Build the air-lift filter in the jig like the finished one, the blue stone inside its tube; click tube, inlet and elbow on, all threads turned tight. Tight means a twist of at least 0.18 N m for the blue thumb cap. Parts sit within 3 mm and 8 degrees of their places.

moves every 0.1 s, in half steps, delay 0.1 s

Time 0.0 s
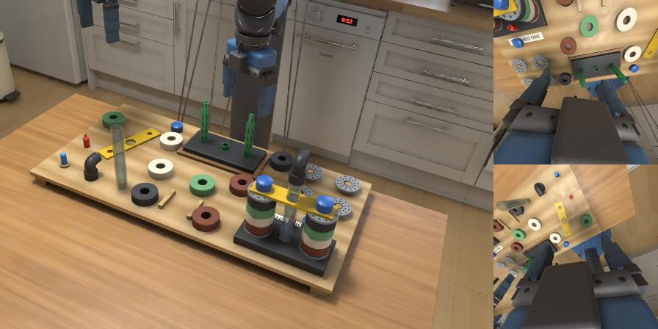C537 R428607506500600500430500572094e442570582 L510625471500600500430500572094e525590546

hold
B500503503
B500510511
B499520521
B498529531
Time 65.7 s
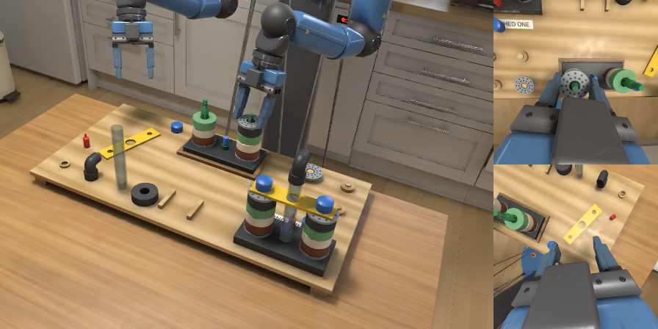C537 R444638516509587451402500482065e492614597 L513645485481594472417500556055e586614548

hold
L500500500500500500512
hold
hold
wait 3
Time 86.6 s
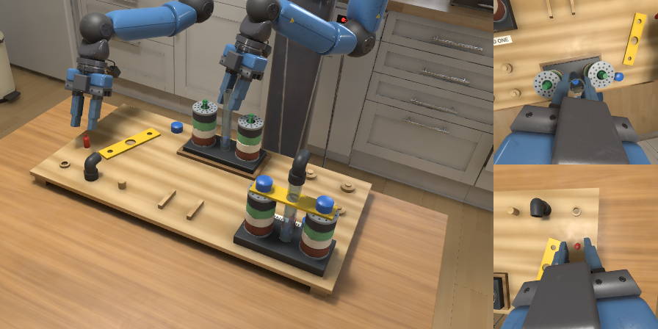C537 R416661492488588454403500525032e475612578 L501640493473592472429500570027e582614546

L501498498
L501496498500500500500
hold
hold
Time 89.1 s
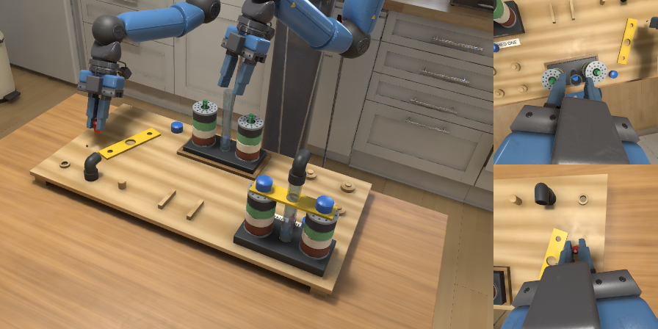C537 R424662497488588454403500525014e482613586 L502628493474593473429500571037e578613544

R598490550 L589500479496512505500
R600494545 L594512460495512505500
R600498536 L593520451495512505500
R602498529 L590522446497512503500
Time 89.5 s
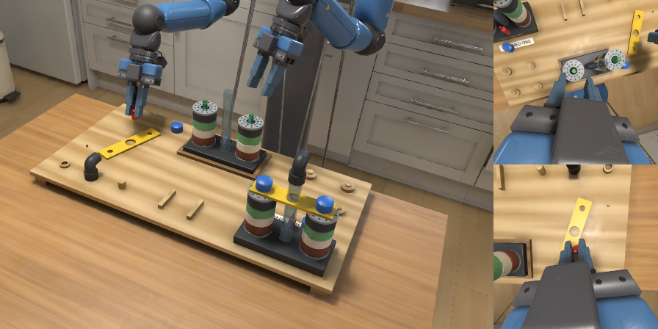C537 R446659508488588454403500525014e494613603 L520628489467591473435500576037e590614552

R604498521 L587524443497512503500
R606500515 L585528441495512505500
R606500507 L584528438495510505500
R608500501 L582528438497510503500
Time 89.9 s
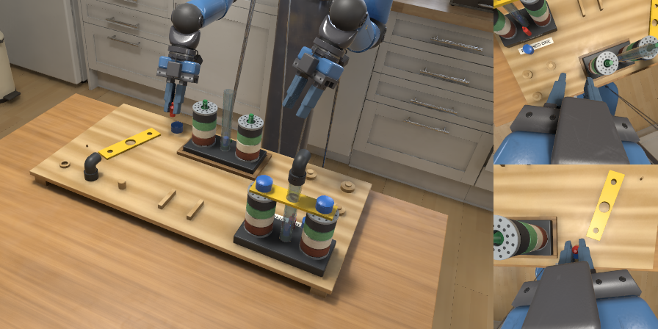C537 R469659513488588455403500525014e494610618 L539633477461588474443499582037e591613560

R608502493 L569524447498508501500
R607506482 L551520460498506501500
R597510465 L527510476
R583512448
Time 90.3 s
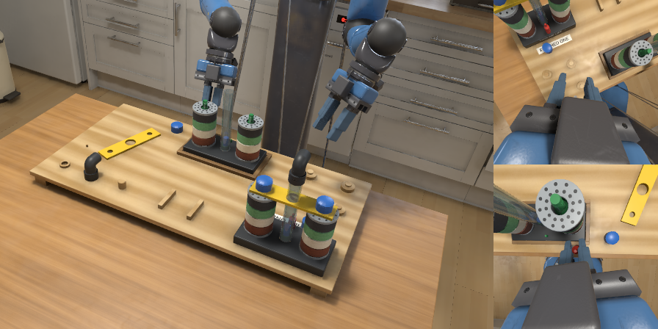C537 R492659512488588454403500525014e482610617 L554638466457587475449500586037e587614556

R550512441
R518512445 L500500500
R503508468500500500500
R499502489
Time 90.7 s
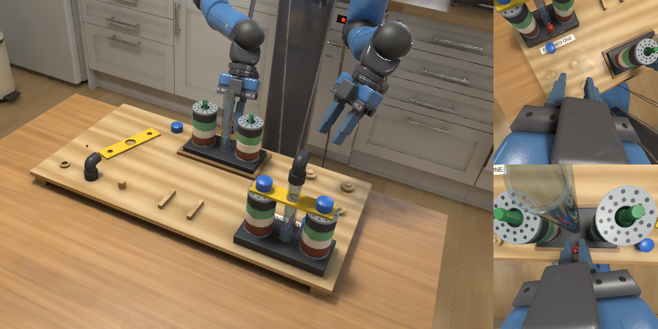C537 R504662501488588455403500525014e484613603 L556638464457587475449500586037e587614555

hold
hold
R502504501
R502512501
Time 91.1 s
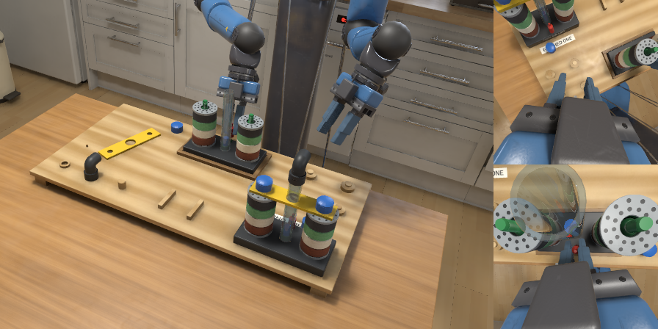C537 R504663499488588454403500525014e485613601 L556638465457587474449500586037e587614555

R500514500
R500512500
R500506500
hold
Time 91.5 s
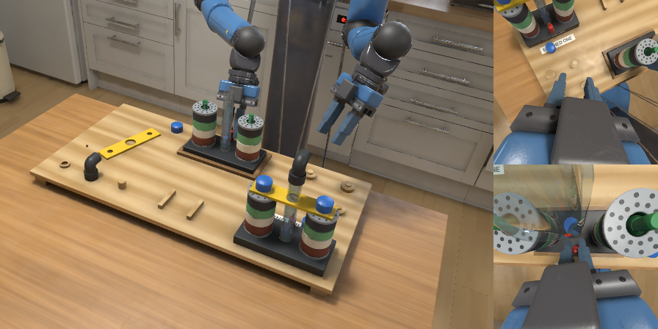C537 R504665499488588455403500525014e485613601 L556638464457587475449500586037e587614555

hold
R501510498
R499522498502500499500
R499526498
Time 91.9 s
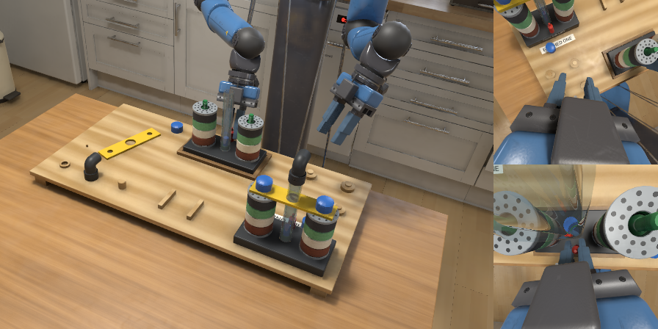C537 R504666499488588455403500525014e485613601 L556638465457587474449500586037e587614555

R497532495
R497534495
R497534495504500499500
hold
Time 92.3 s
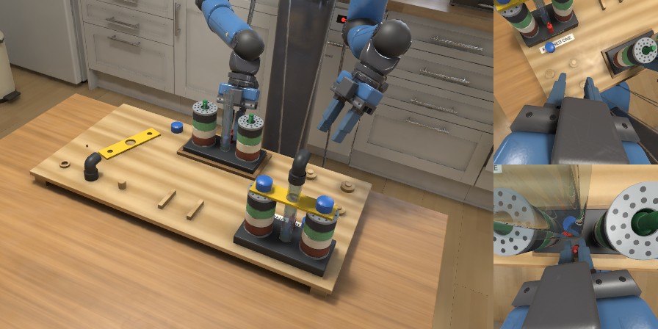C537 R504667499488588454403500525014e485613601 L556638466457587474449500586037e587613555

hold
R498516499
R499500502502500501500
R499496502
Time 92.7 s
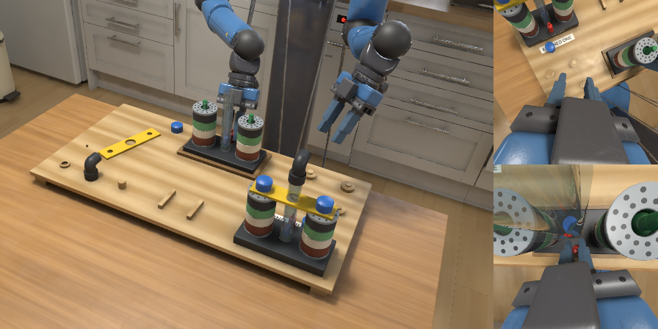C537 R504667499488588454403500525014e485613601 L556638465457587474449500586037e587614555

hold
hold
hold
R500496500500500500510
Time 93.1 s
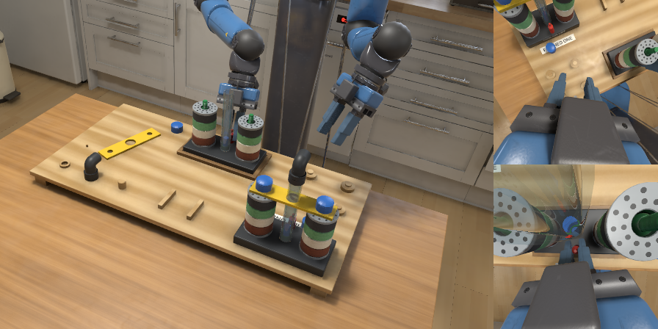C537 R504667499488588455403500525014e485614601 L556638464457587475449500586037e587614555

hold
hold
hold
hold
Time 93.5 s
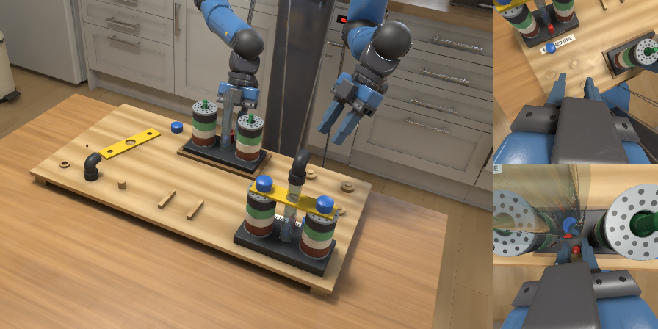C537 R504666499488588454403500525024e485613601 L556638464457587475449500586037e587614555

hold
hold
R500496500 L500496500
R499482502e500484500 L500482500e500484500
R499466502e500466500 L500466500e500466500
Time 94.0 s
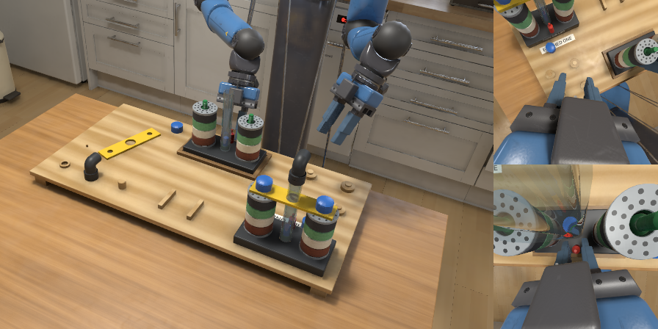C537 R504666499488588455403500525024e485613601 L556638465457587475449500586037e587614555

R500456500e500458500 L500454500e500458500
R500452500e501458498 L499450502e501460498
R500452500e500460500 L500452500e501460498
R500462500e500460500 L500464500e500460500
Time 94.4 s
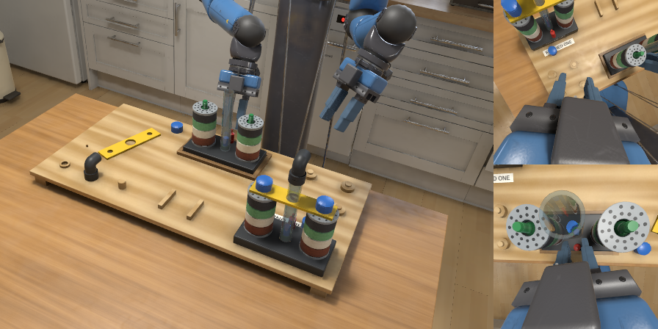C537 R504657499488588455403500525024e485605601 L556629465457587474449500586037e586605554

R500480500e500464500 L500480500e500464506
R500494500
hold
hold
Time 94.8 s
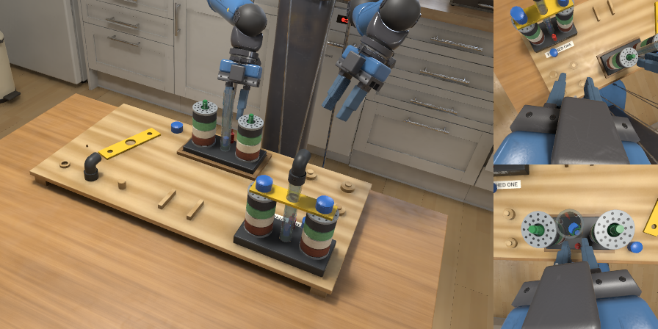C537 R504652499488588455403500525024e485598601 L556623464457587474449500586037e587598555

hold
hold
R501474511502504501500
R498446520504508499500
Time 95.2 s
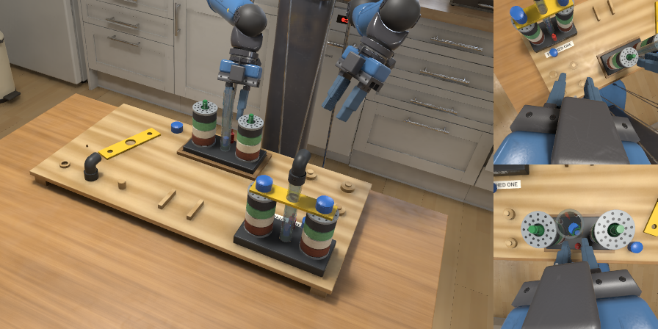C537 R504651499488588455403500526024e485598601 L556624465457587475449500586037e587599555

R489426526507512498500
R475420528509518496500
R447436525512522495500
R423460516514524496530
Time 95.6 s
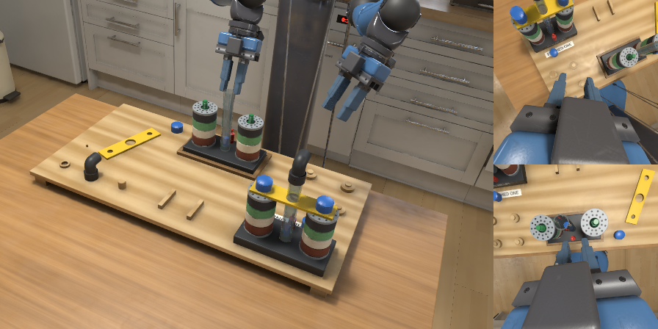C537 R500635505485591461407501536024e485598602 L556623465457587474449500586037e587599555

R410492504512522495500
R404518494509520496500
R403536490509516496500
R409544485507514498500
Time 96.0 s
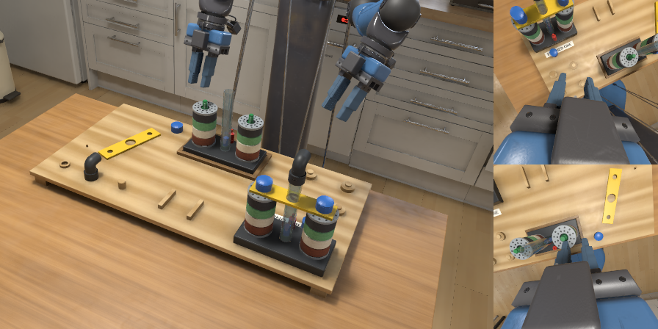C537 R480635506484595472414500550028e487599601 L556624465457587474449500586037e587599555

R411548483505514497500
R413550484505514497500
R413552484507512498500
R415556485507512498500
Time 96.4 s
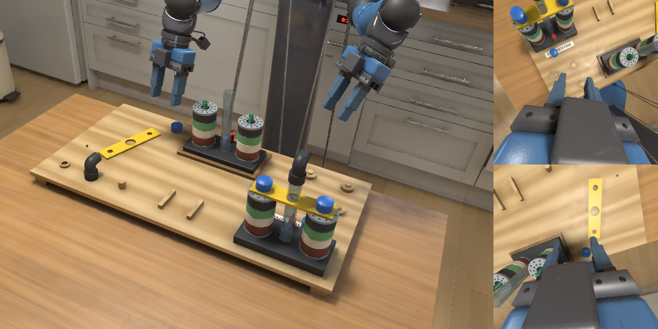C537 R461646502484596478419500559054e488599594 L556623465457587474449500586037e587599555

R417558483505514497500
R423560485505514497500
R443556490505510497500
R464544494503508497500
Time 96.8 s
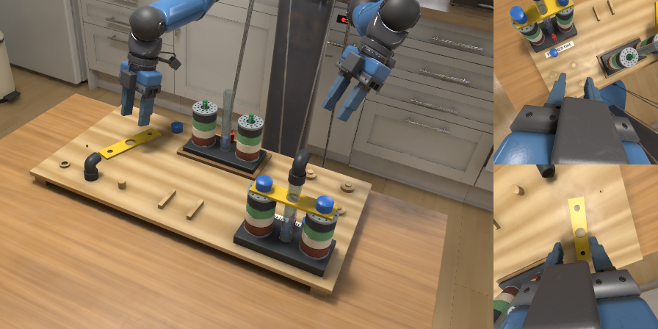C537 R444659499485598484425500567054e484598583 L556624465457587474449500586037e587599555

R484524498
R496508499
hold
hold
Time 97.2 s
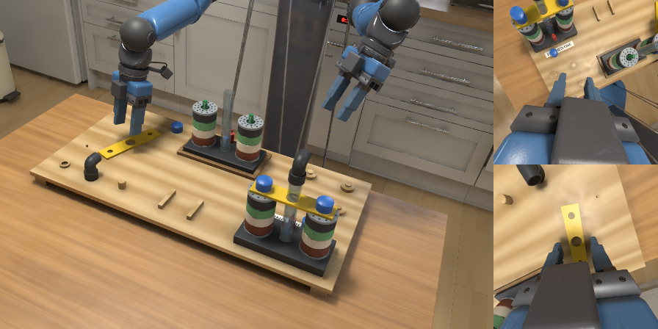C537 R440663498486598485427500568054e482598579 L556624465457587474449500586037e587599555

R502522501
R502544501
R500550500
R500544500
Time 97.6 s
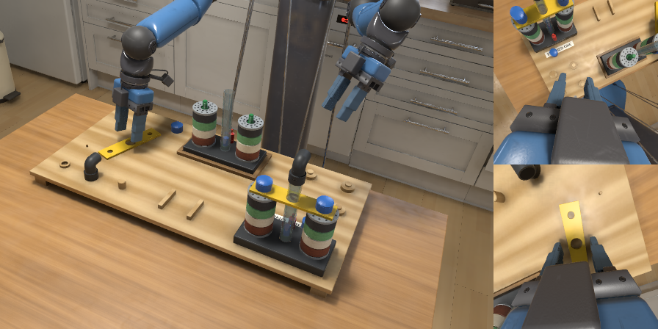C537 R441670498486598485427500568054e482598579 L556624465457587474449500586037e587599555

R500524500
R500506500
hold
R502498501500500500477
hold
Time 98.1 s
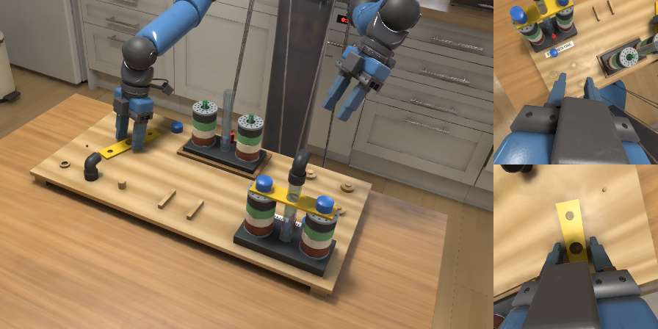C537 R441674498486598485427500568054e481597578 L556623465457587474449500586037e587599555

R500500500
hold
hold
hold
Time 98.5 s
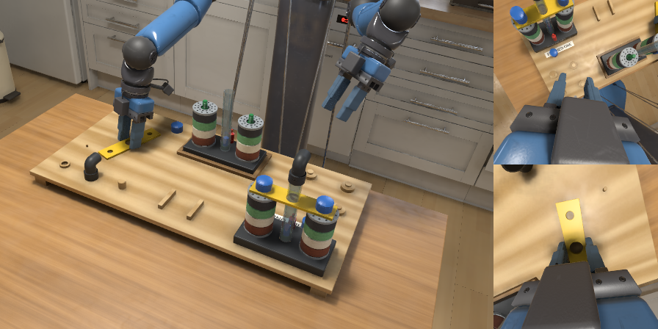C537 R441674498486598485427500568037e481597578 L556624465457587475449500586037e587599555

R500496500
R502486501500496500493
R506474500500490500504
R518462497500480500500
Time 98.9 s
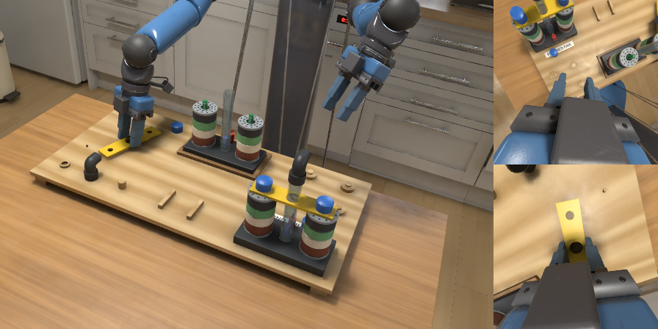C537 R441672498486598485426500567037e481598578 L556624465457587475449500586037e587599555

R530452496500470500500
R538448496500464500500
R545448496500462500500
R547450495500460500500
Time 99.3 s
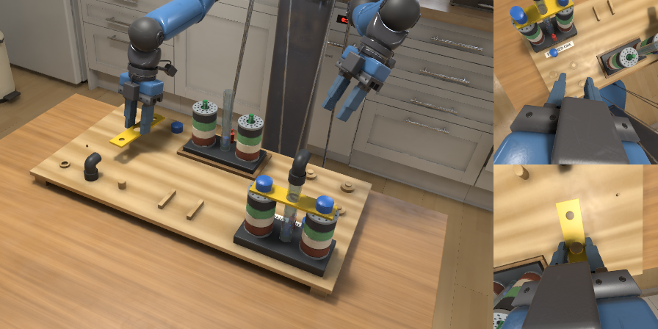C537 R448662497490598482412500547037e483598582 L556624465457587475449500586037e587599555

R547452495500462500500
R549452495500462500500
R552452494500462500500
R552452494501462498500
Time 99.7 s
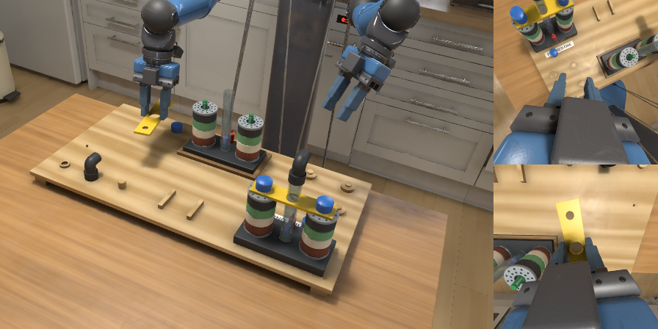C537 R459651496495598479402499519037e485599585 L556624465457587475449500586037e587599555

R554452494501462498500
R554452494500462500500
R554454494500462500500
R553454496500462500500
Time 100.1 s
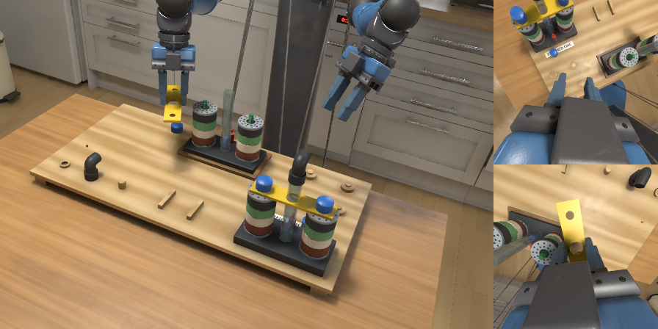C537 R471640495501598479401499490037e486599584 L556624465457587474449500586037e587599555

R551456496500460500500
R551458496501460498500
R549460495501462498500
R547464495500462500500
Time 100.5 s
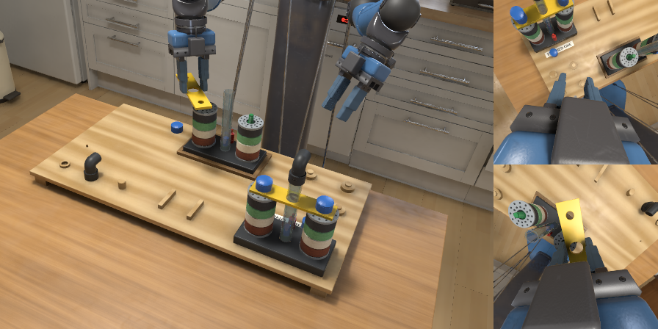C537 R482631494508598480408500461037e486598582 L556623465457587474449500586037e587599555

R547468496500462500500
R547472496500462500500
R544476498500462500500
R540482499501462498500
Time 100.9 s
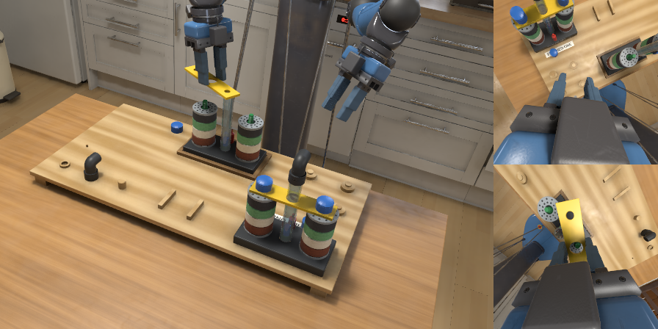C537 R493624493513598484424499435037e487598577 L556624465457587474449500586037e587599555

R536490498501462498500
R532502498500462500500
R525510499500464500500
R517518499500470500500
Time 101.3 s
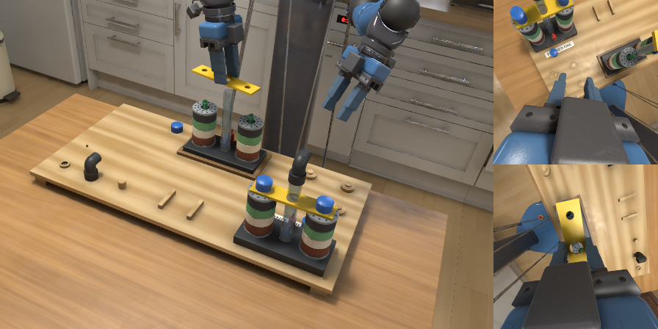C537 R500623493517598488446500416037e488597574 L556624465457587474449500586037e587599555

R510522501500476500500
R504516501500486500500
hold
hold
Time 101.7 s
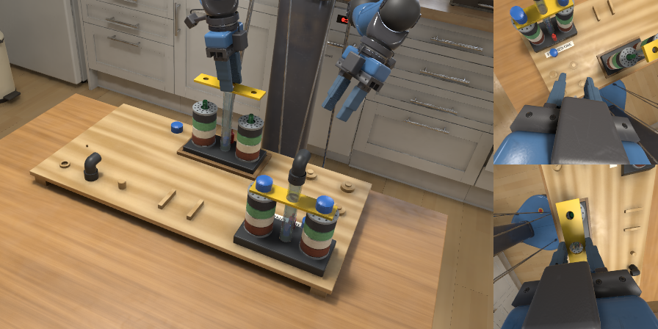C537 R502627493519598491459500409037e489597573 L556624465457587475449500586037e587599555

hold
R502506501
R502512499
R502512499
R500510500
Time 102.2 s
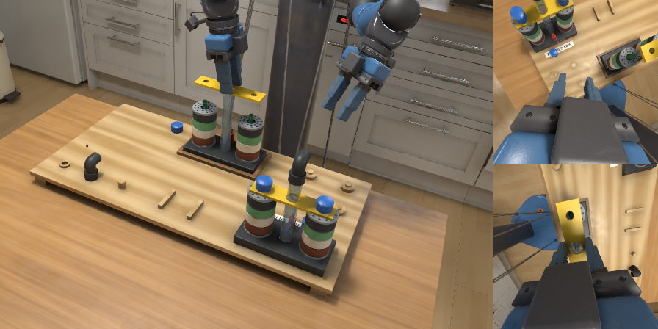C537 R502628493519598491459500409037e489597573 L556624465457587474449500586037e587599555

R500506500
hold
hold
hold
R496504501
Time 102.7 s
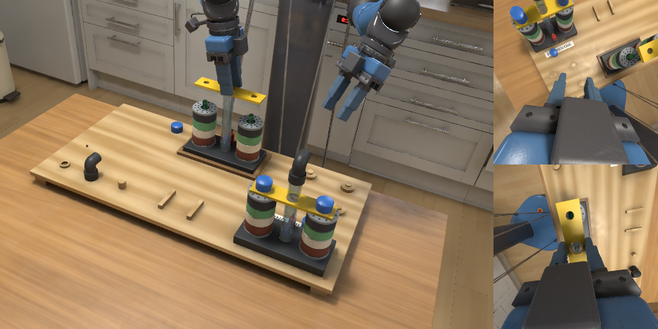C537 R503629493518598491458500409037e489597573 L556623465457587474449500586037e587599555

hold
R500504500
R505500497
R502496501
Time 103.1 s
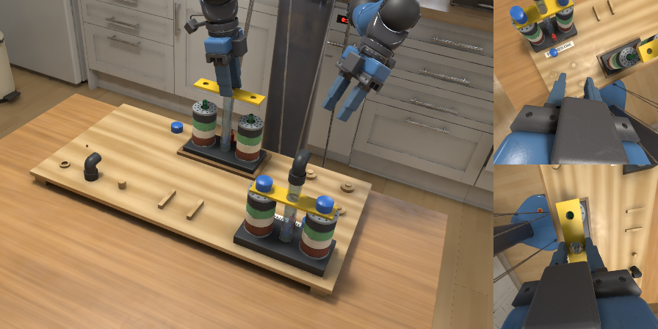C537 R502630492519598491458500409037e489597574 L556624465457587475449500586037e587599555

R497496503
R501498502
R506500500
R502500501
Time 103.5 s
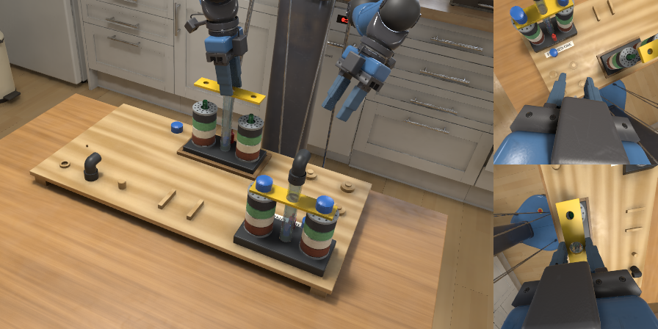C537 R503629493519598491458500409037e489597574 L556623465457587474449500586037e587599555

R497500503
R498500501
R501500498
hold
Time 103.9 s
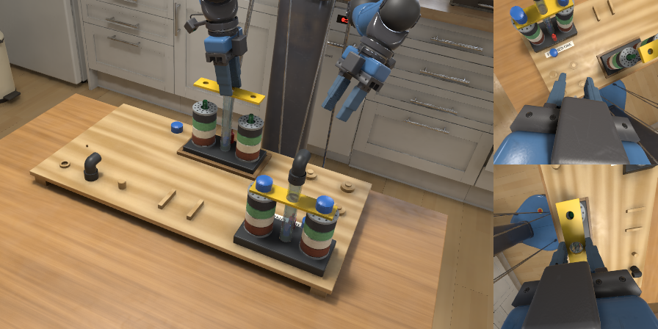C537 R502629493519598491459500409037e488597574 L556624464457587475449500586037e587599555

hold
hold
R500526500
R500552500
R500552500
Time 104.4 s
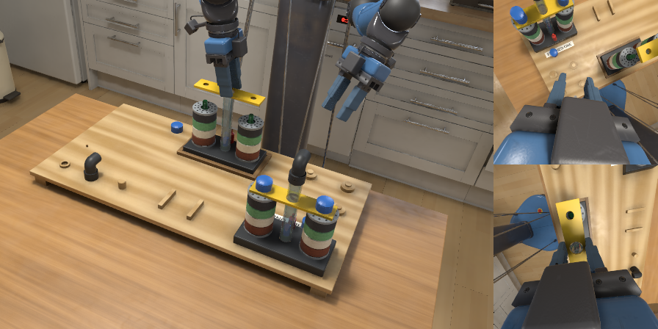C537 R502632493519598491459500409037e489597574 L556623465457587474449500586037e587599555

R499538502
R499518502
R500504500
hold
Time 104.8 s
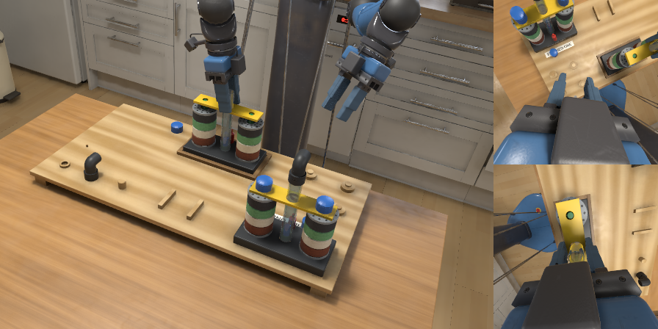C537 R502640493519598491458500409037e488597576 L556624465457587475449500586037e587599555

hold
R502512501
R502524501
R499518502
hold
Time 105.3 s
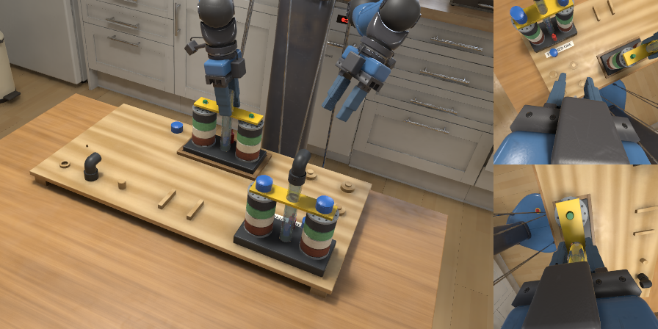C537 R502643493519598491458500409037e488598577 L556624465457587475449500586037e587599555

R500500500
hold
R500500500500500500510
hold
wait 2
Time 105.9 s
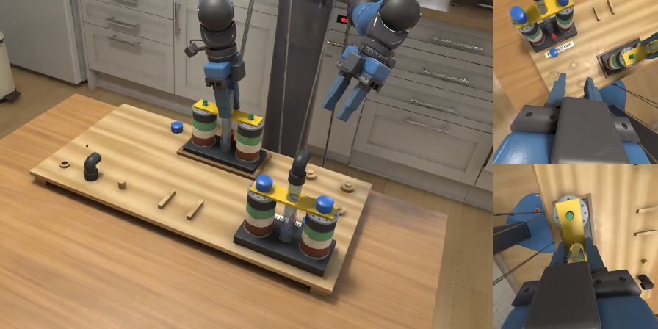C537 R502644493519598491459500409041e488598577 L556623465457587474449500586037e587599555

R500494500
R500472500
R500446500
R500432500
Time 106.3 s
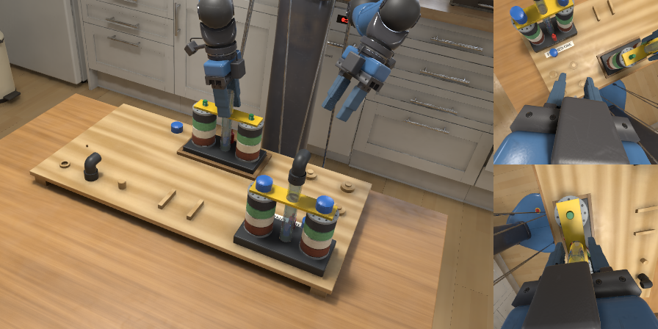C537 R502641493519598491458500409047e488598577 L556624465457587475449500586037e587599555

R498434499
R487456503502496501500
R469480506501490502497
R442494507503482505500
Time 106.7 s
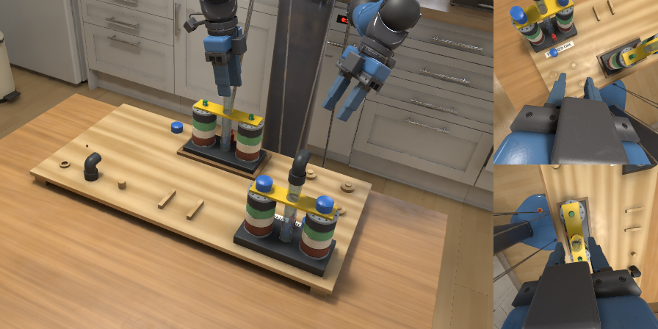C537 R501628493519598492460500409047e488597573 L556624465457587474449500586037e587599555

R422502513502476507500
R418516535502472509500
R424530558503470511500
R434542567501468511500
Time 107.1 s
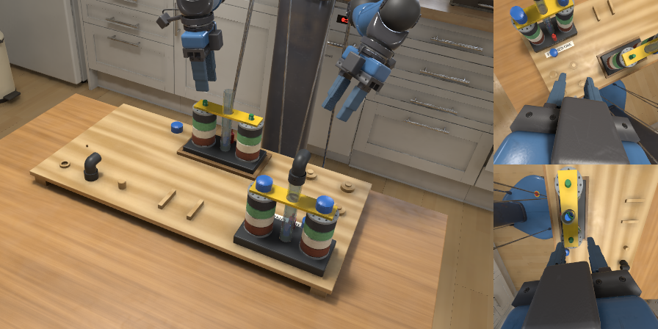C537 R486629497515599496476500403044e486597575 L556624464457587475449500586037e587599555

R444552567501468511500
R454568560501468511500
R466582549499468510500
R475592537499468510500
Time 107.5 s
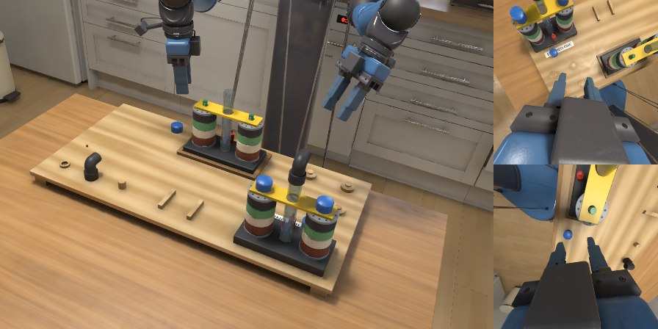C537 R473641511508600500500500400044e486599587 L556623465457587474449500586037e587599555

R482594528499468510500
R489578518500474508500
R495558511498482506500
R498530506
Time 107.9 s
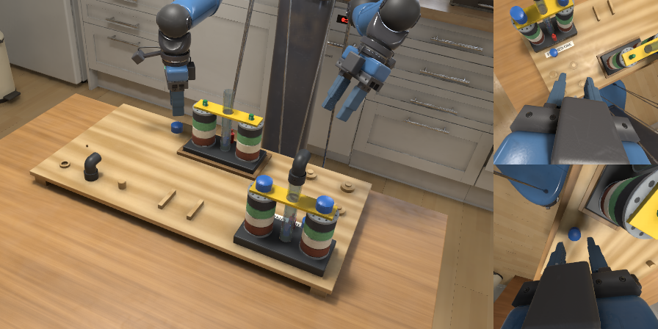C537 R469661517502600501523500403044e488599594 L556623465457587474449500586037e587599555

R499508502499498502500
hold
hold
hold
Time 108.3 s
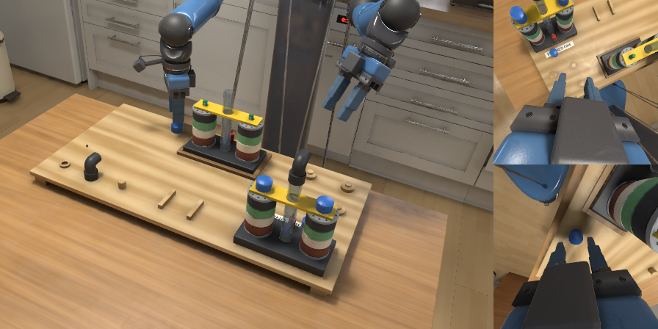C537 R468665518500600500527500404044e488599595 L556623465457587474449500586037e587599555

R502520501
R502540501
R502544501
R502538501
